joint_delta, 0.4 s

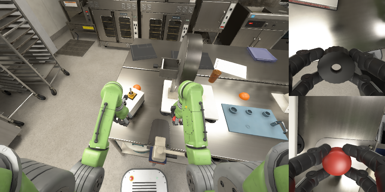R joints -2 -44 90 71 109 161 -70, 399 -186 161, 0 0 -100, -100 0 0, 14, tips 19 -15 146, 18 15 146, -18 17 145, -18 -17 145. L joints -13 -44 92 69 69 -159 150, 393 124 162, 0 0 -100, -39 -92 0, 33, tips 19 24 146, 18 -25 146, -18 -24 146, -18 22 146. Torso joints 821. Base. Head 0 53. Camera 107 2 769, 60 -1 -80, -1 -100 0

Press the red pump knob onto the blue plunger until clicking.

R499501500499500500501486t499516493i504479491m504475487r504524490 L501501500500500500499485t499475489i505537482m505535483r505467485 B500500500
